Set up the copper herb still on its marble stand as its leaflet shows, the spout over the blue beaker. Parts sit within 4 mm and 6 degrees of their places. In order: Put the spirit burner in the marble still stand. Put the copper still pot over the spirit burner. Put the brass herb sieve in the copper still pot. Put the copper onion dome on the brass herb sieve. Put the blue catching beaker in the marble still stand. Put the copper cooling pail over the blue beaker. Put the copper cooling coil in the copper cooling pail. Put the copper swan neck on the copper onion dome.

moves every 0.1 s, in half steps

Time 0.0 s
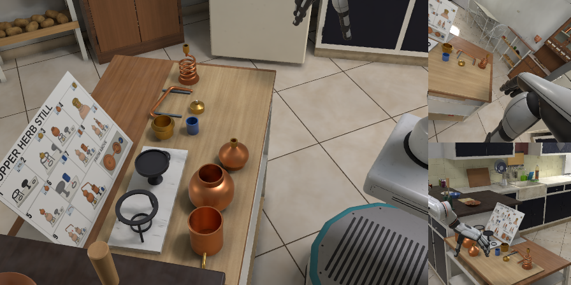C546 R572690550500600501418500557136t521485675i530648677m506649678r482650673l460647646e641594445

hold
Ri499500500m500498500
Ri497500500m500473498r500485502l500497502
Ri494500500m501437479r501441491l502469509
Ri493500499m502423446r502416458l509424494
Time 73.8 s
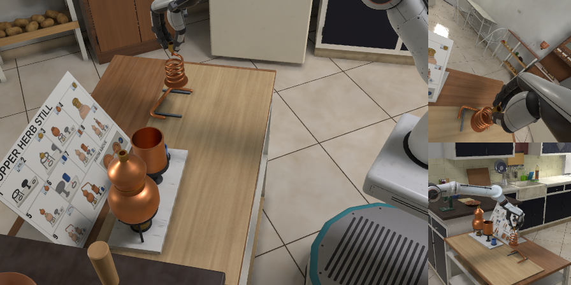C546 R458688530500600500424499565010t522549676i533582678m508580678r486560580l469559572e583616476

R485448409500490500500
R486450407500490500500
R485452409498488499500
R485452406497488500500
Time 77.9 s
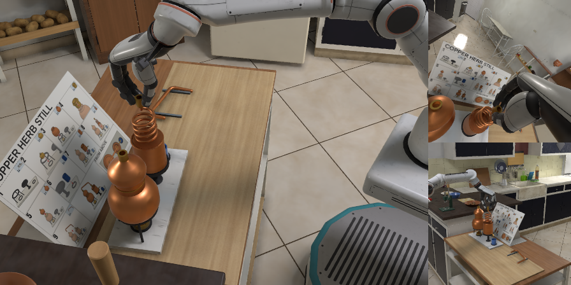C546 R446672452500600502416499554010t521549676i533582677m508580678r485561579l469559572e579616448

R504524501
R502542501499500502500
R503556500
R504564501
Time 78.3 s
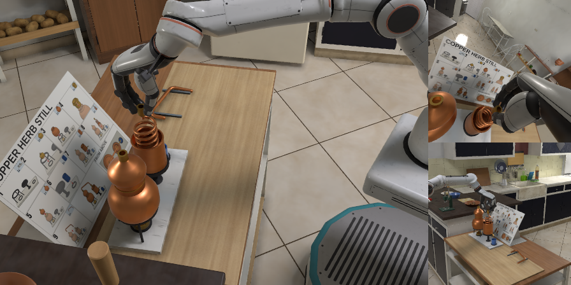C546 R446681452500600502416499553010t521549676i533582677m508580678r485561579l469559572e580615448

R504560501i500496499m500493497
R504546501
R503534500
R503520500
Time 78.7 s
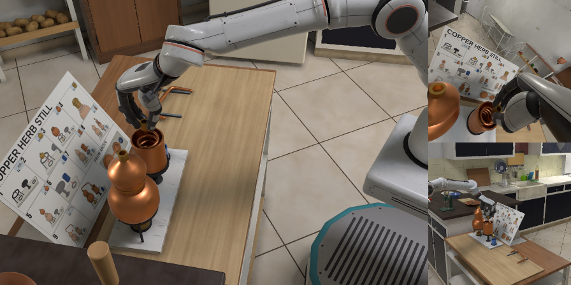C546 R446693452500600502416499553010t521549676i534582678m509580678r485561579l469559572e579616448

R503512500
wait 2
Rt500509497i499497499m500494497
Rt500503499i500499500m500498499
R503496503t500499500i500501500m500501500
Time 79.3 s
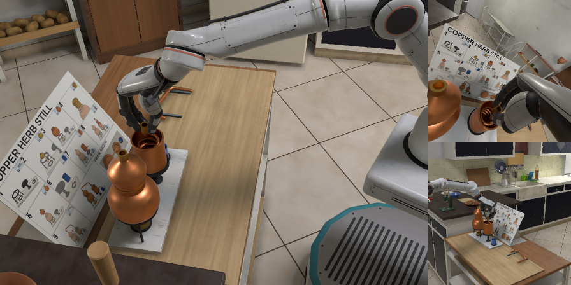C546 R446695452500600502416499554012t521548676i534582678m509581678r485561579l469559572e579616448

R503494503t500499500i500502500m500502500
R503484500t500498500i500502500m500502500
R503472500t500498500i500503500m500502500
R505460507t500495500i500505500m500507500r500499502l500499502
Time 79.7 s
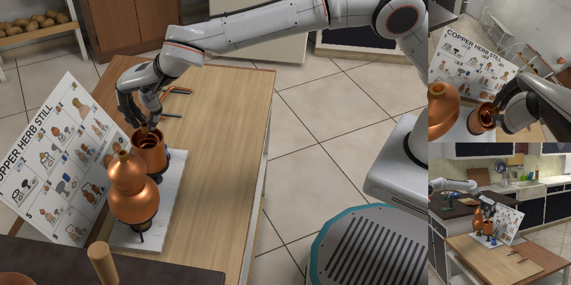C546 R446691452499600502416499553017t521546677i534585678m509584678r485561579l469559572e579616448

R506458518t500493500i500508500m500510500
R507480545r500497508l501497507
R507506569498502499500t501497500r500498506l501499505
R508528587497500497500l502497505
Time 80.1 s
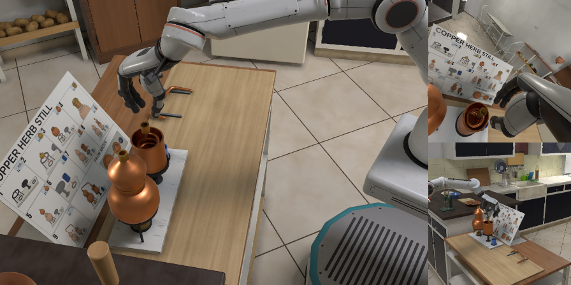C546 R446689463500600501416499554032t521540677i534593678m509593678r486558587l469557579e580615451

R507538595r500500503l501499506
R507546597498500499500r500500503
R505546593498500499500r500500503
R504550592498498499500r500500503
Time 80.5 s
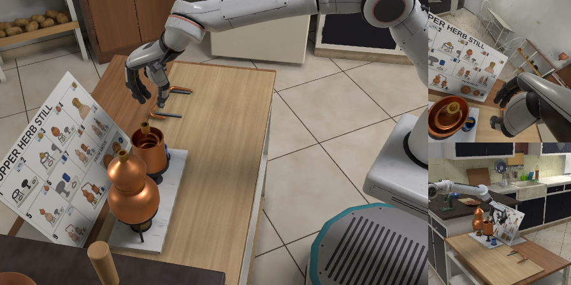C546 R447699484502600500415502553032t521539677i534593678m509593678r486558591l470555584e579616459

R502552593500496500500r500500503
R502552591502496501500
R501552589500494503500r500499502
R499556591500494503500
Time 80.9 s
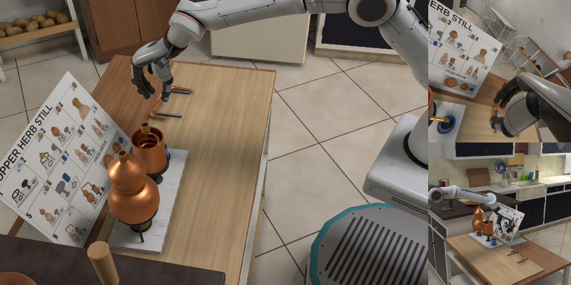C546 R447711503503600499413503549032t521539677i534593678m509593678r486557594l470555584e575621468

R498556590500494503500
R496558588500494503500
R496558586500492506500
R496560586500494506500
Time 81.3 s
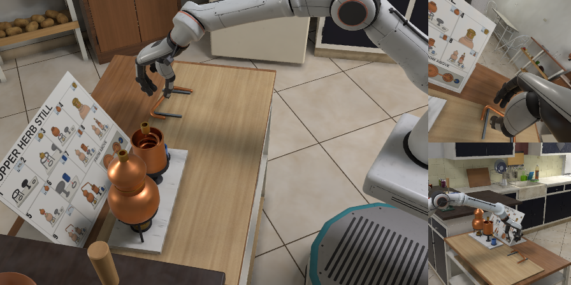C546 R446725522502600499410502544032t521539677i534593678m509593678r486557594l470555584e570629477

R496560586500496506500
R495558577
R496554567
R497540544502500501500
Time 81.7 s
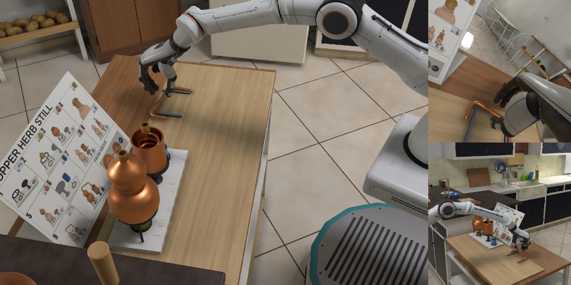C546 R444737538501600499410501543032t521539677i534593678m509593678r486557594l470555584e566641487

R498526524
R501510508
hold
hold
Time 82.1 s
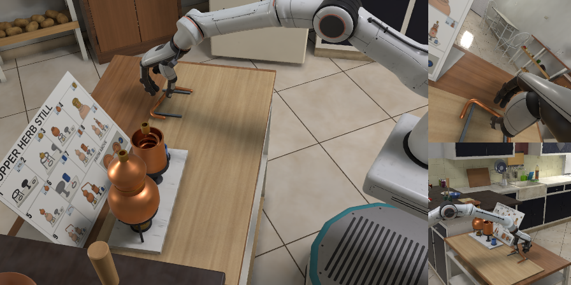C546 R444740540500600500410501543032t521539677i534593678m509593678r486557594l470555584e565645489

hold
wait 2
R500498500
hold
R501498498
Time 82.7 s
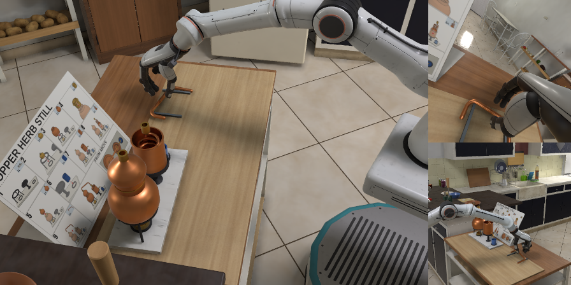C546 R443740540500600500410500543032t521539677i534593678m509593678r486557594l470555584e565645488

hold
hold
hold
R503510503t500505500i500496500m500495500
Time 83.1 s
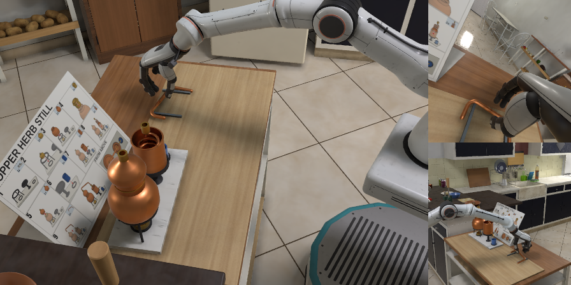C546 R443740540500600500410500543032t521539677i534593678m509593678r486557594l470555584e565645488

R502522504498498499500
R502530504t500505500i500496500m500495500
R500526503t500504500i500496500m500495500
R503514500t500504500i500496500m500495500
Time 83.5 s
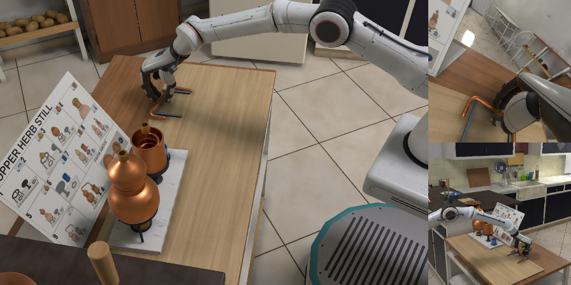C546 R443746541501600499409502542019t522546677i534587678m509586678r486557594l470555584e564649490

Rt500504500i500496500m500495500
Rt500504500i500496500m500495500
Rt500504500i500496500m500495500
Rt499504500i500495500m500495500
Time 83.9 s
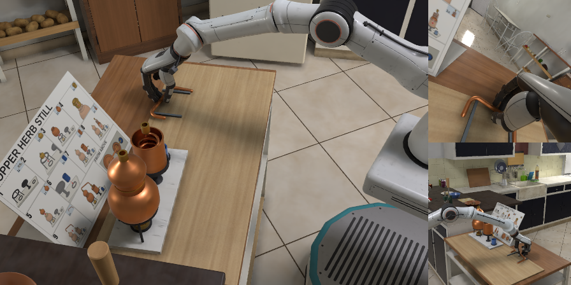C546 R443746541501600499409501542010t522550677i534582678m509581679r486557594l470555584e564648490

Rt499500500i500495500m500500499
Ri499495500
Rt500506498i499499499m500496498r500500499
Rt501513496i499498498m500493498r500501496l501501497
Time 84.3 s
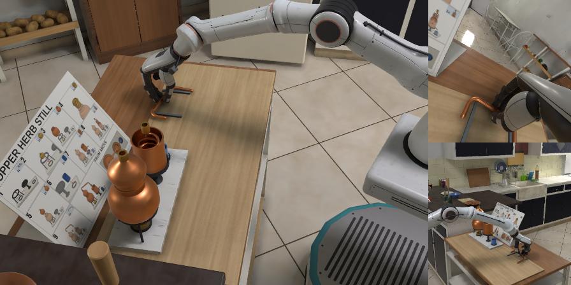C546 R443746541501600499409501542008t521550677i534580678m509580678r486557593l470555584e564648489

Rt502518495i499496498m500492498r500500496l501501496
Ri499494498m499492497r500500496
Rr500500496l501501496
R501496498r500500496
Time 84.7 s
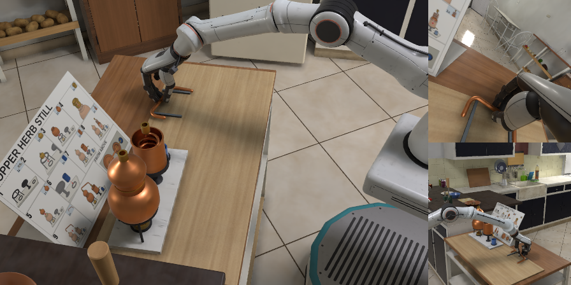C546 R444746541501600499409501542007t521552677i534580678m509580678r486557588l470557579e564648489

R500486500r500501496l501501497
R500468500m500491496r500501496l500501497
R500440500502502504500
R502420494504502508500r500501496l500501497
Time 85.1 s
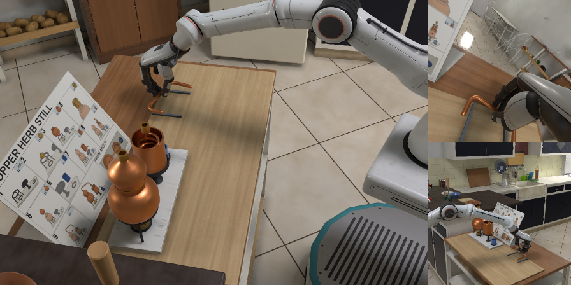C546 R443738540499600500410499543006t522551677i534580678m509579678r486558584l470558575e565645489

R511406481506502515500
R520400464506502518500t501515495r499501497l500501497
R524400450506500524500
R520410441505500528500r499502498
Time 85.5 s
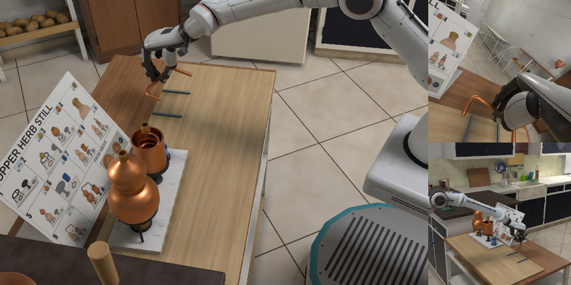C546 R446717532482598505412482543006t522551677i534580678m509579678r486559580l469559572e576625482

R513420435505500531500
R505424431503498534500
R502428429502496535500
R500432429502496535500
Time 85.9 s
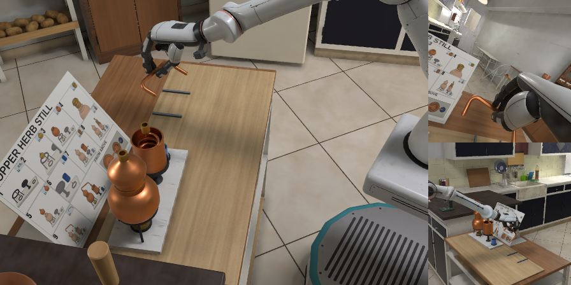C546 R446700518457590508419458541006t522551677i534580678m509579678r485560579l469559572e588612473

R496436424500496534500
R494440420499494536500
R496440421500492537500
R500442422500492537500
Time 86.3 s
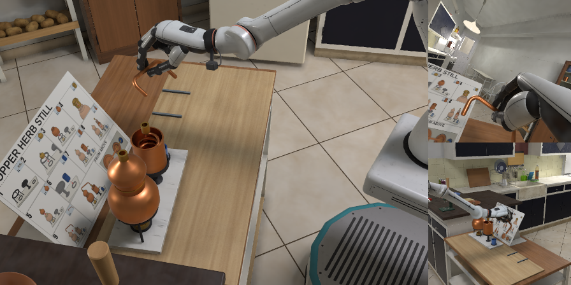C546 R444686501434575507432436537006t522551677i534580678m509579678r485560579l469559572e594606467

R503442419500494537500
R504446420500494537500
R504450420503496537500
R507452420503498537500
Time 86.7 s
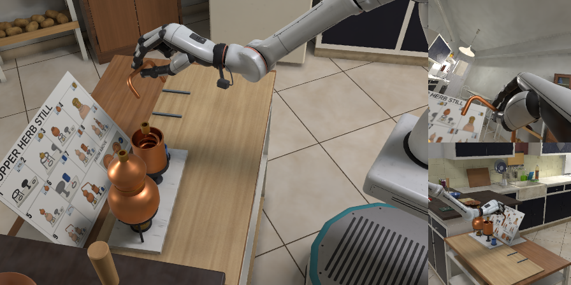C546 R444673483416554506451420534006t522551677i534580678m509579678r485560579l469559572e597604461

R510456417506498536500
R511460415509500536500
R511470410512504536500
R509480403514506533500
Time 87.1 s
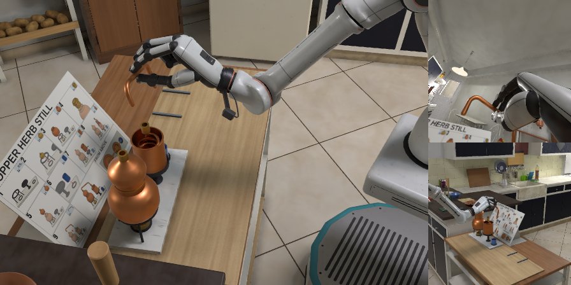C546 R446665467406532510471409529006t522551677i534580678m509579678r485560579l469559572e593606455

R504494396515508528500
R499502392515506523500
R493512397511502517500
R488514409508498512500
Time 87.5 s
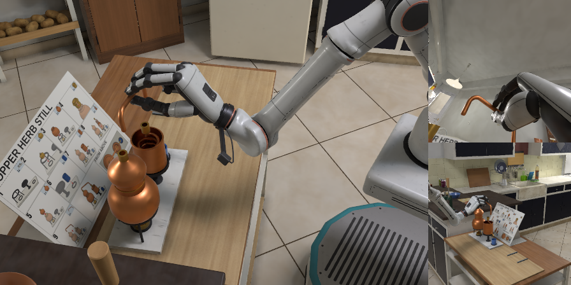C546 R446664443402514516490403520006t522551677i534580678m509579678r485560579l469559572e584612445

R490518437505496507500
R496514468
R500508487
hold
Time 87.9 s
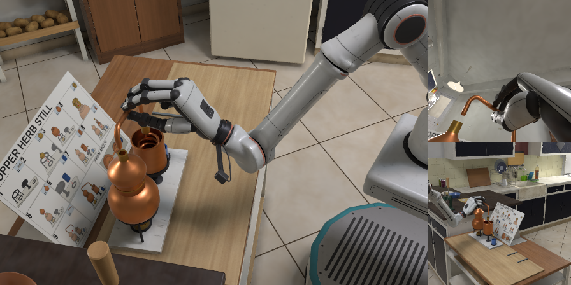C546 R445667436402512515491402518006t522551677i534580678m509579678r485560579l469559572e580617441

R502498501500498500500i499495498m499491495r500501500
hold
hold
hold
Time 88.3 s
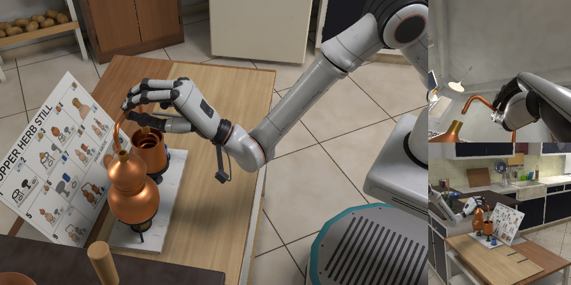C546 R444667436402512514491402518006t522551677i534580678m509578677r486561580l469559572e580617441

hold
hold
R503496503
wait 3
R506500500
R506502500500498500500
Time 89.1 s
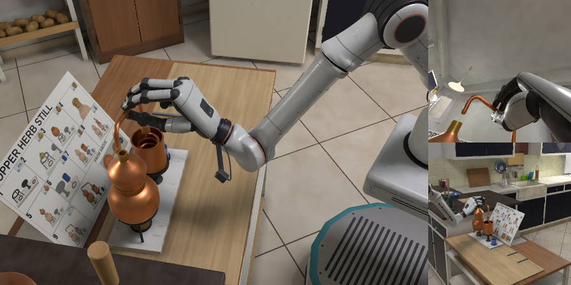C546 R445667436402512514491402518006t522551677i534580678m509578677r486561580l469559572e580616441

R507504498
R506506500500496497500
R507508498
R507508501500498497500t500515495m499492496
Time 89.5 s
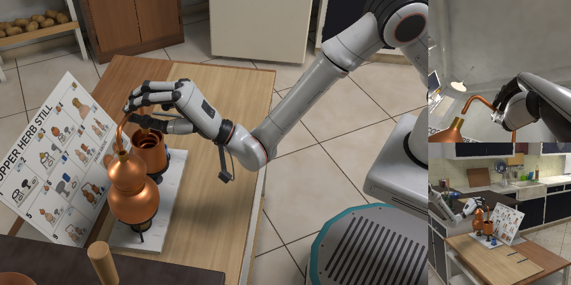C546 R445669436402513512489402518006t522551677i534580678m509578677r486561580l469559572e580616441

R504508498
R503506500500498500500
R503508500
R503508503
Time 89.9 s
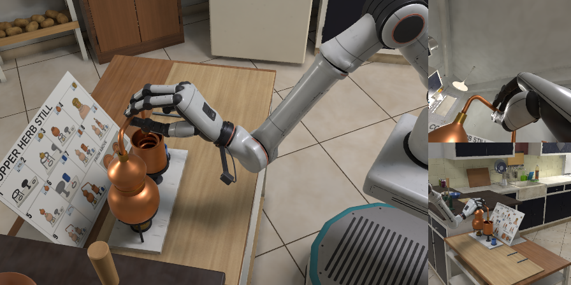C546 R446671435402514511488402518006t522551677i534580678m509578677r486561580l469559572e579617441

R503508500
R503508500
R503508500
R503508503
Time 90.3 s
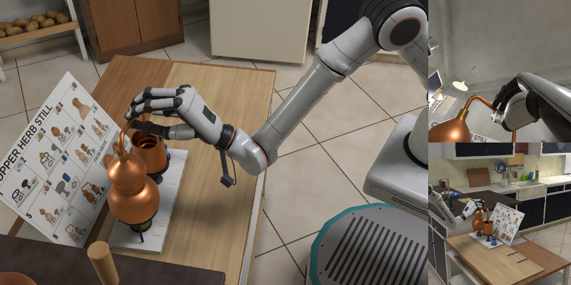C546 R445674435402514511488402518006t522551677i534580678m509578677r486561580l469559572e578618441

R503506503
R503504500
R503502500
R503502500
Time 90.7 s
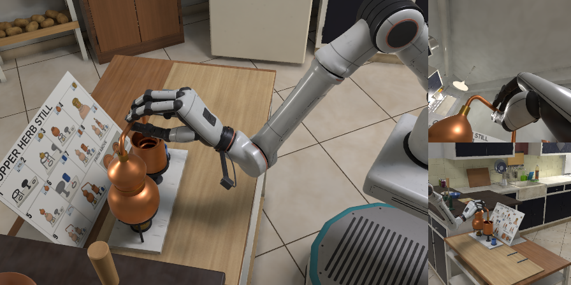C546 R445675435402514511488402518006t522551677i534580678m509578677r486561580l469559572e577619441

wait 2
Rt499515495
Rt499514496
Rt499507498i499498499m500496498
Rt501500500i500501500m500499500
Rt500499500m500501500
Rt500498500i500501500m500501500
Rt500498500i500502500m500502500
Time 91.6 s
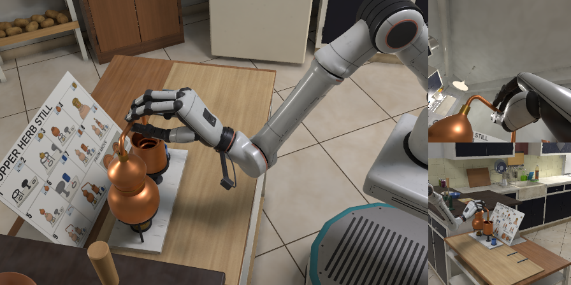C546 R445675435402514511488402518010t522550677i534582678m509580678r486561580l469559572e577619441

Rt500497500i500503500m500503500
Rt500492500i500509500m500511500r500497504l500499502
Rt499491500i500510500m500513500r500497509l501497508
Rm500509500l501498506
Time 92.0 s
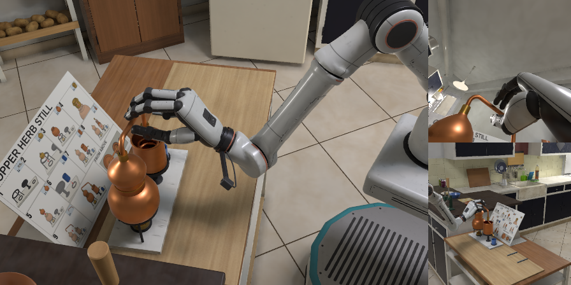C546 R445676435402514511488402518026t522542677i534590678m509590678r486558584l469558575e577619441

Rm500504500l502497505
Rr500500503l501498504
Rt500499500r500500503l501498504
R511496499r500500503
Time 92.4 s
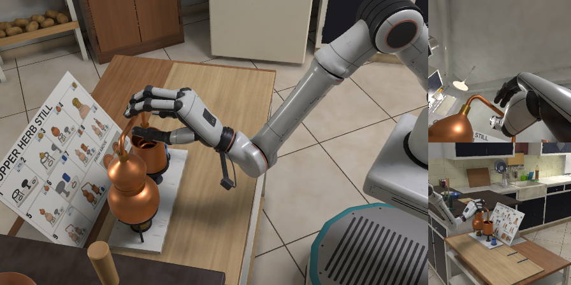C546 R445676435402514511488402518033t521539677i534594678m509594678r486557590l470555582e577619441

R525494498r500500503l500500502
R547484487l500501502
R567474476r500500502
R582466462
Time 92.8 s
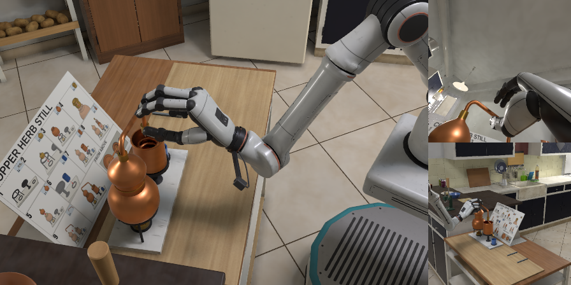C546 R455673432402514511488402518034t521539677i534594678m509594678r486557593l470555584e582614440

R587460453
R585458449
R578460451
R563466459
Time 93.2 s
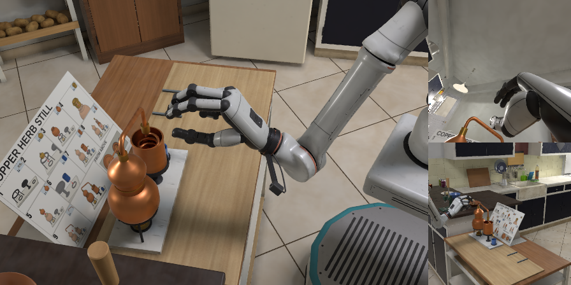C546 R473665422402514511488402518034t521539677i534594678m509594678r486557594l470555585e597605437

R540478474
R522488487
hold
hold
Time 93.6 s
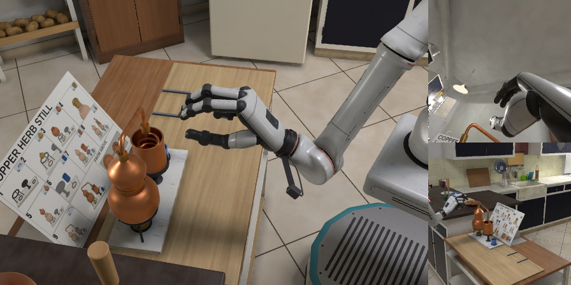C546 R478662418402514511488402518034t521539677i534594678m509594678r486557594l470555585e602603437

hold
hold
hold
hold
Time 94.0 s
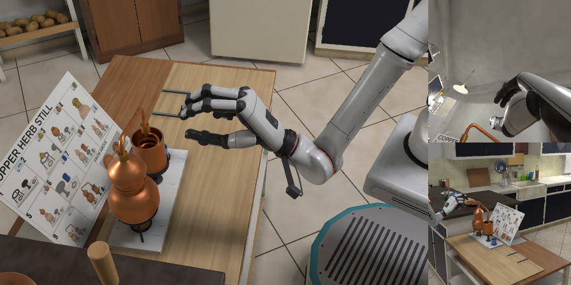C546 R478662418402514511488402518034t521539677i534594678m509594678r486557594l470555585e601603437

hold
hold
hold
hold
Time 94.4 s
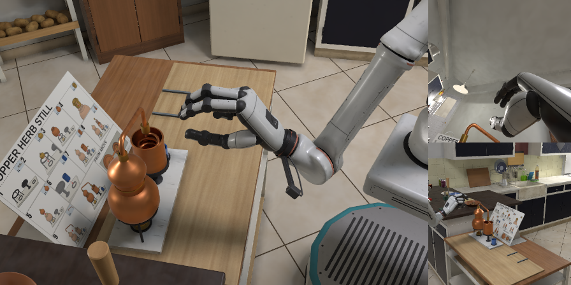C546 R478662418402514511488402518034t521539677i534594678m509594678r486557594l470555585e601603437

done
